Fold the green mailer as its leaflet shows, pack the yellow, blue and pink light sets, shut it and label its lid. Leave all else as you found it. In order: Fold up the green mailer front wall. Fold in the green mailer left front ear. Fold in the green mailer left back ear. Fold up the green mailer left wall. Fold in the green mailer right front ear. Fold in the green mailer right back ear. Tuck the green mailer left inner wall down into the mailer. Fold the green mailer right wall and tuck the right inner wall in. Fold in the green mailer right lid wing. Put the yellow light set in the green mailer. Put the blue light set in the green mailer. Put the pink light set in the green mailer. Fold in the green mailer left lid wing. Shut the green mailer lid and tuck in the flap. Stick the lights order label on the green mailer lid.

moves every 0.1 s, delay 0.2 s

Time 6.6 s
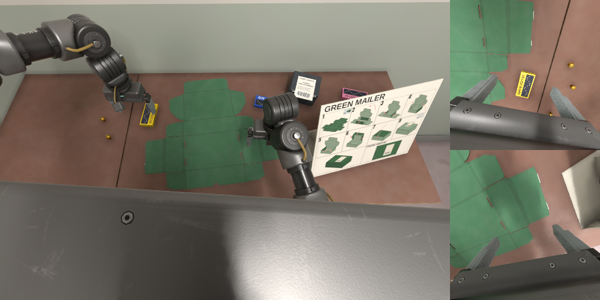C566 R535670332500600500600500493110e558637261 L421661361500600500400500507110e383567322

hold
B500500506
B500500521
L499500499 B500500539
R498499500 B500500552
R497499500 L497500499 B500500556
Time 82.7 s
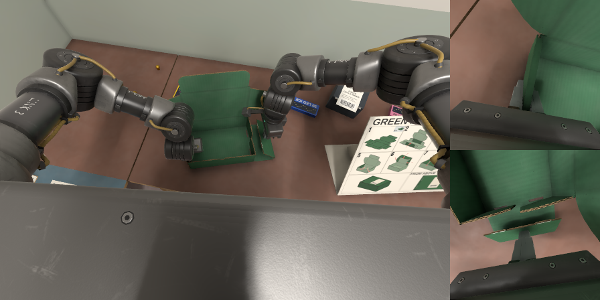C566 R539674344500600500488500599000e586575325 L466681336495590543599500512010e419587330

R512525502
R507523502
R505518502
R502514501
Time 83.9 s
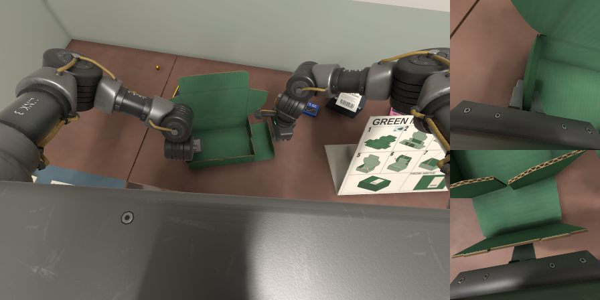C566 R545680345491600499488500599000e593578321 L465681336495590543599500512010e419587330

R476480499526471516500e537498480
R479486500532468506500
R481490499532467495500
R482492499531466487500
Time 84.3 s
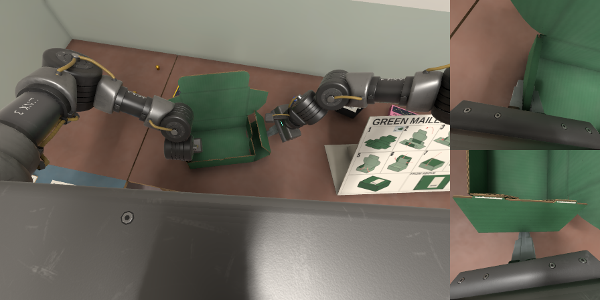C566 R538672344464592517462470588000e611577314 L465681336495590543599500511010e419587330

R481491500529465483500
R481491500527465481500e481495513
R485489500520466475500
R491487500514469468500
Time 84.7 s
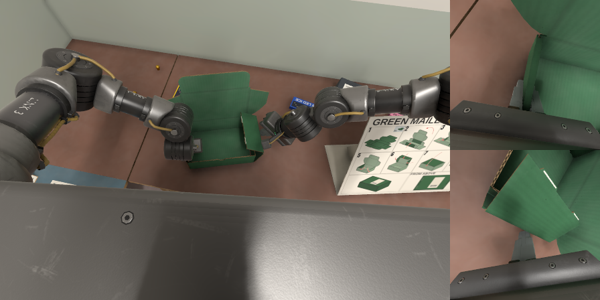C566 R531669344467586538423452542000e611577314 L465681336495590543599500511010e419586330

R494486501510473466500
R494486502508477469500
R490488502505485479500
R487491501502493490520e461488510
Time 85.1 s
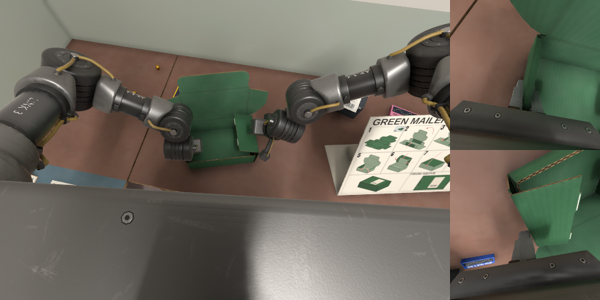C566 R528664343486588545401486498000e594569324 L466681336496590543599499510010e419586330

R490496501e479493505
R496500501500500499540e492498502
R499503501
R499503501500500500539
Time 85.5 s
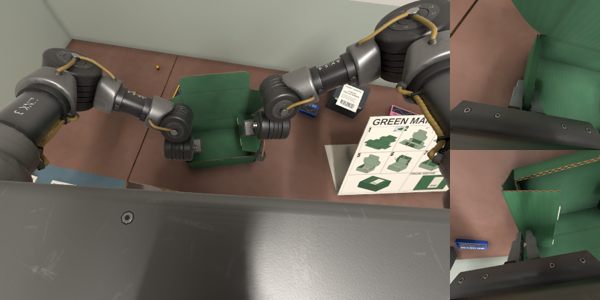C566 R524661344494588546401500488015e578564330 L466682336495590543599500511010e419586330

R499503501
R500503501
hold
hold
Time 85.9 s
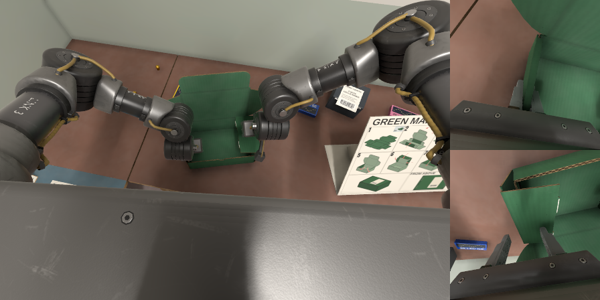C566 R524662344494588547401500488061e578564329 L466681336495590543599500511010e419586330

hold
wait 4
R497507500499500506497
R494511498498500510484
R493511498499501508500
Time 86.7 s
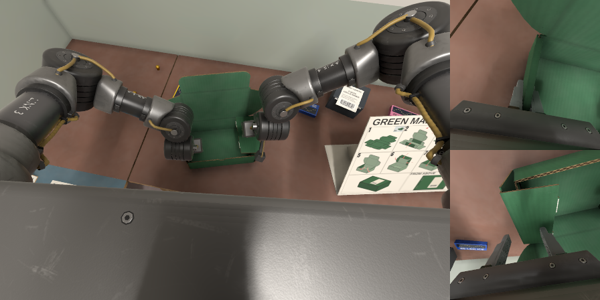C566 R524662344494588547401500488061e578565329 L466681336495590543599500511010e419587330

R490509499500500501478
R490510500501500495500
R493513501501500492496
R497517501500500493500
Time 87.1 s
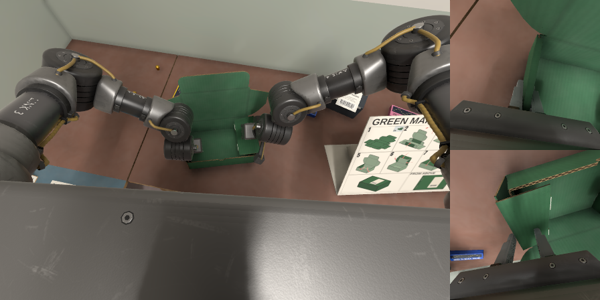C566 R521666343487588546401491489035e582569328 L465682336495590543599500511010e418587330

R500520501500500496488
R504519501
R502516501500500500490
R504511501499500499490
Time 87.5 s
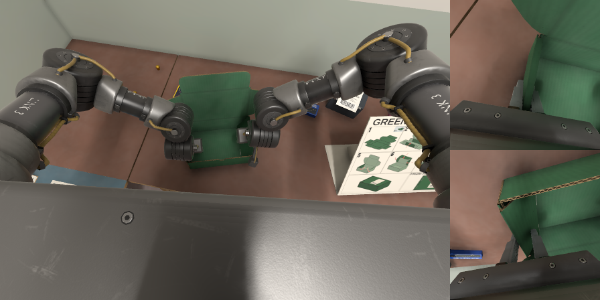C566 R521671343495588547401500489021e575573328 L466682336495590543599500511010e419587330

R503506501498500500492
R502503501
R503501501
R503500501
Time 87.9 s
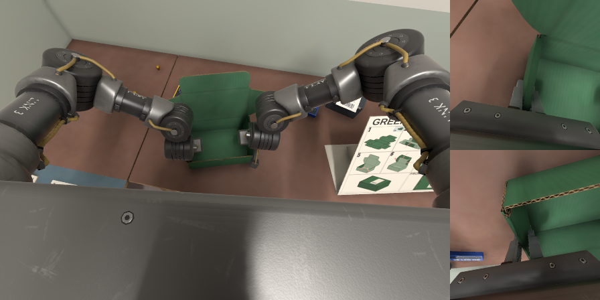C566 R522673343495588547401500489014e576575327 L466682336495590543599500511010e419587330

hold
hold
hold
hold
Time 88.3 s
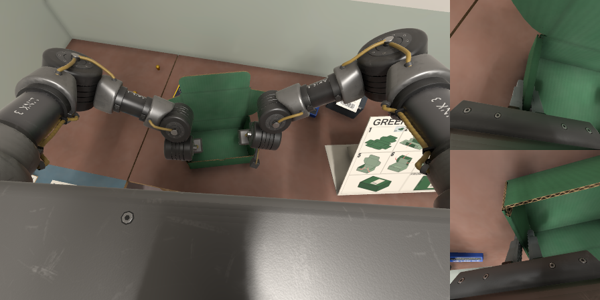C566 R522673343494588547401499489013e577574327 L466681336496590543599500511010e419586330

hold
R502498501
R502496501
R502496502
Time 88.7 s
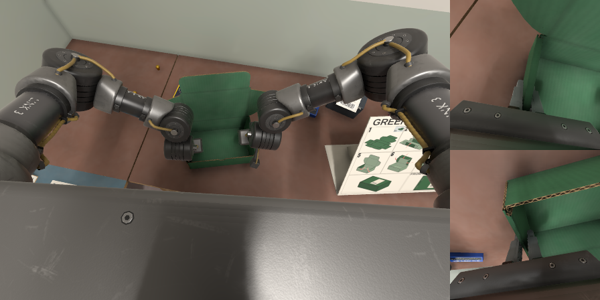C566 R522673343494588547401499489012e577574327 L466681336496590543599500511010e419586330

R502498502
hold
hold
hold
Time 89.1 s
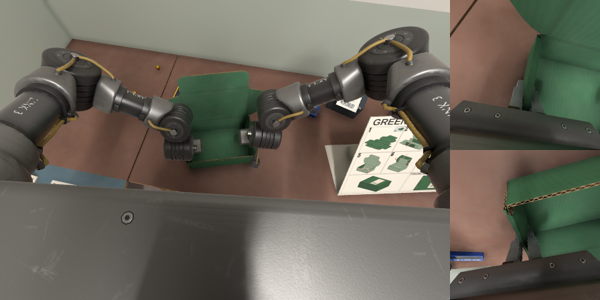C566 R522672343494588546401499489011e577574327 L466681336496590543599499510010e419586330

hold
R502507502
R502515502
R501519501
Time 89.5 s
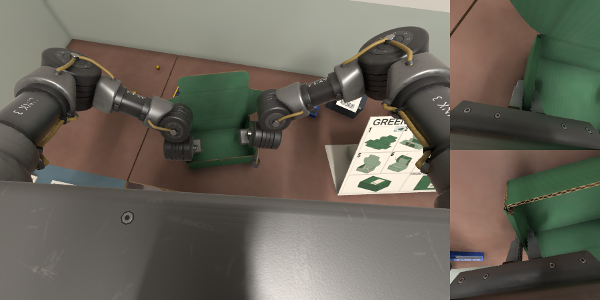C566 R522672343494588546401499489011e577574327 L466681336496590543599499510010e419586330

R501524501
R501521501
hold
hold
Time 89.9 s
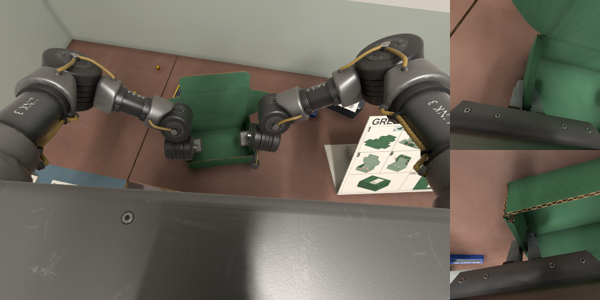C566 R523677344494588547401500489010e577577327 L466682337496590543599500511010e419587331

hold
hold
hold
R500509501
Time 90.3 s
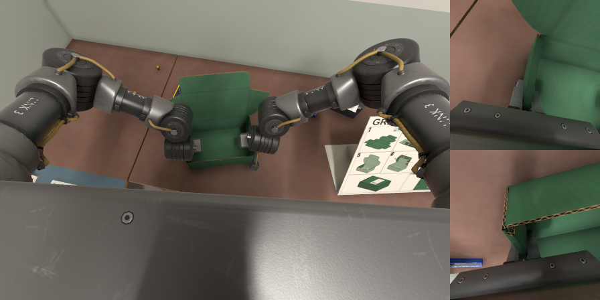C566 R523679343494588547401500489009e576578326 L466682336496590543599500511010e419586330

R500513501
R500516501e503514494
R500518501e505516493
Re504514494
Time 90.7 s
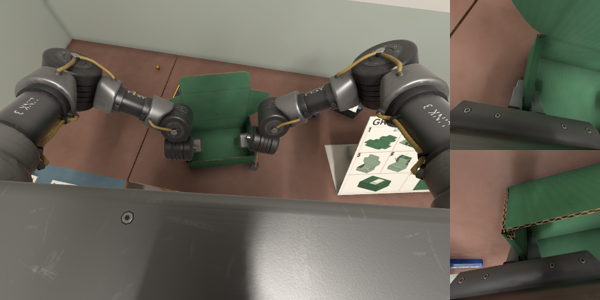C566 R523680343495588547401500489009e576579326 L466682337496590543599500511010e419586331

R500514502
hold
hold
R500509503503499500518
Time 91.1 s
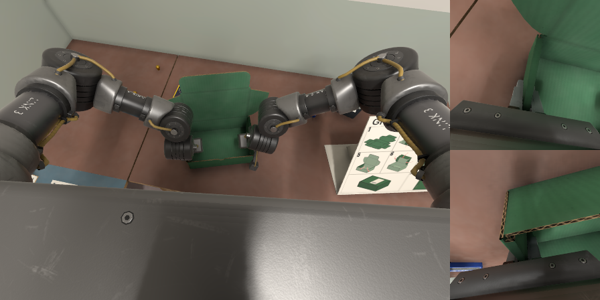C566 R523681343495590544401500489010e578581325 L466682337496590543599500511010e419586331

R500505503
R500496503
R500485503
R499470502
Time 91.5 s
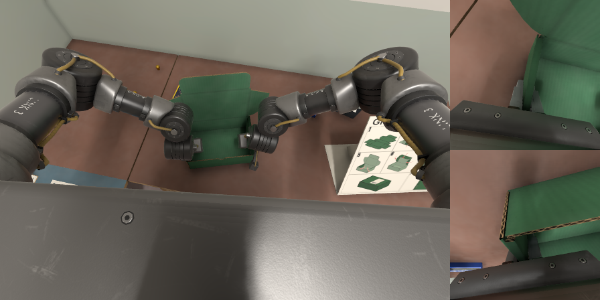C566 R523681343495590544401500489019e578581325 L466681337496590543599500511010e419586331

R499458500502501501503
R504455500497506503500e508470508
R510457502493513506505e515467507
R516470504487521510500
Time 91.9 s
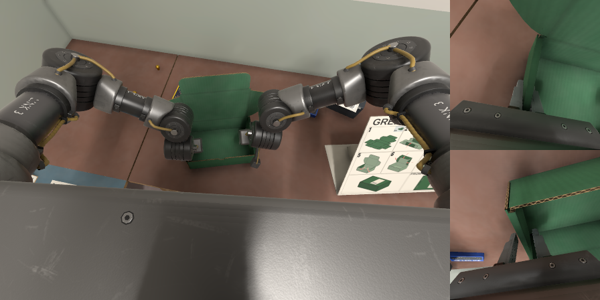C566 R523671342495589546401500489031e579576326 L466681336495590543599500511010e419586330

R520483505483527513506
R522489507482529514500
R522490507481530514505
R520490507481530514500
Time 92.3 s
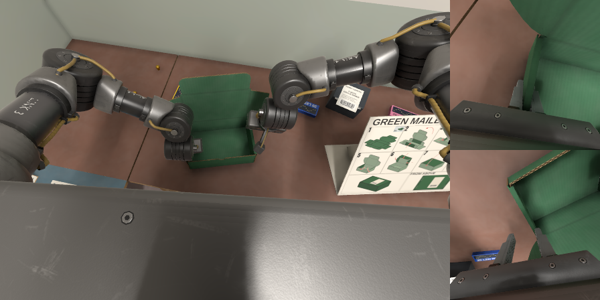C566 R529658343493594533402487516042e589566327 L466682336496590543599500511010e419587330

R519490507481530515505
R519489508482530515500
R519489510481530515505
R516489516481529514500
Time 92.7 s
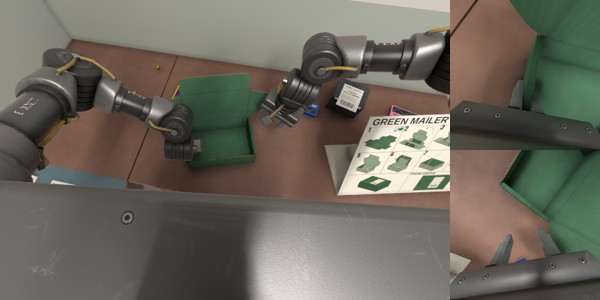C566 R537653345483598513422479559052e604564321 L466682336495590543599500511010e419587330

R512490525482529514503e512500493
R502494540485525512500
R493497553488520510500
R486500559489517509500
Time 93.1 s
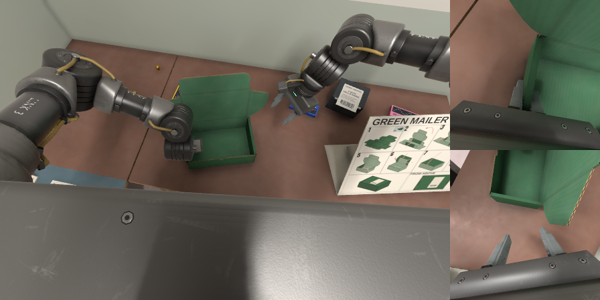C566 R544649351465594498458486590060e613565316 L465682336495590543599500511010e419587330

R483501557490515508500
R474506536493511510500e456507517
R465513510496505512503
R470515486498502513500
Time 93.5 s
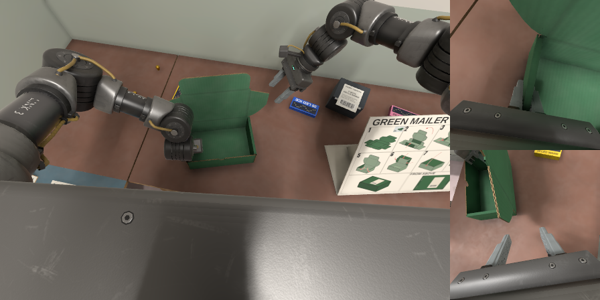C566 R540648373452587494484498599060e597566324 L466682336495590543599500511010e419587330

R481511473499500512500
R489506467499500511500
R488502466499500512500
R480500469498500513500
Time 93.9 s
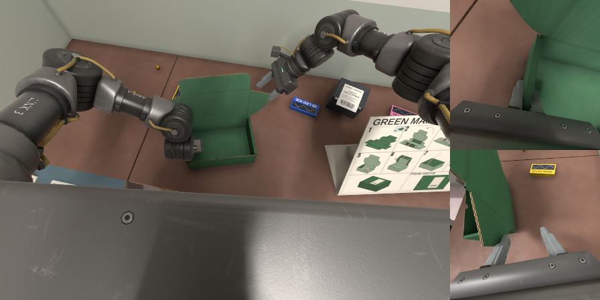C566 R530652371437578493489500599063e596574322 L466682336495590543599500511010e419587330

R470500475498500514497
R462501486498500514500
R460501495499500513483
R466501501499500510500
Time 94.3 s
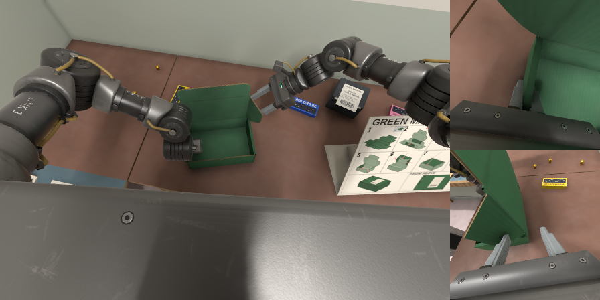C566 R523652359425566492489500599062e605583314 L465681336496590543600499510010e418586330

R475500502499500507473
R485501501
R491501500500500502476
hold
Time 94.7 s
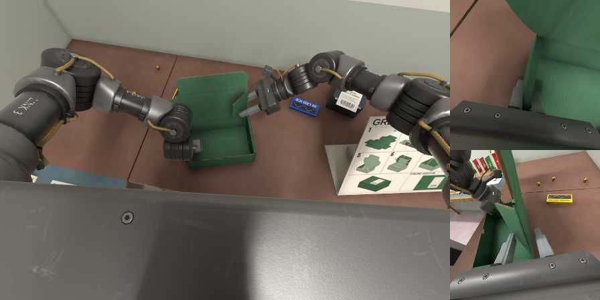C566 R510652357416554490489500599032e599589314 L465682336496590543599499511010e418586330

hold
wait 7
R498501501500500500522
hold
hold
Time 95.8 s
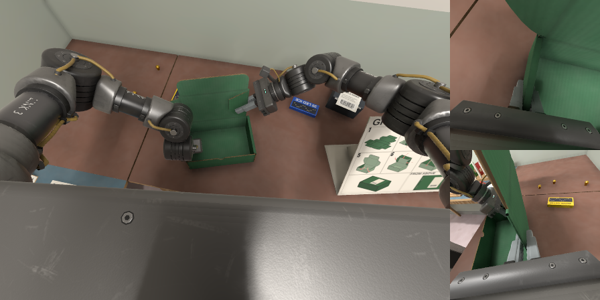C566 R508652357416553490488500599008e598590314 L465682336496590543599500511010e418586330

hold
R500501501
hold
R504499501500501498514
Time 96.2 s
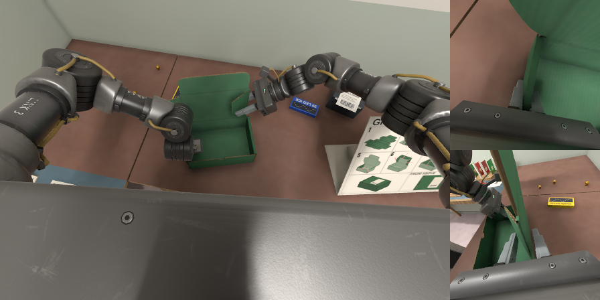C566 R508652357416553490488500599030e598590314 L465682336495590543599500511010e419587330

R512496501500501495500
R524489502501500489505
R538480504503499481500e524462507
R546479505507494477505 L497508502505501501519
